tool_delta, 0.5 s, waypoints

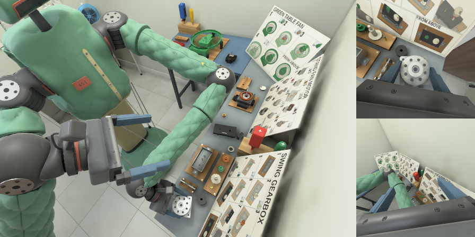R -107 300 159, 81 47 34, 39 0 -92, 110. L -127 746 93, 58 79 -22, -37 0 -93, 71. Camera 824, -15 81 56, 98 18 0

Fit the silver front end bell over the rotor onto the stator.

R500499500500500500500 L556313499491500512490
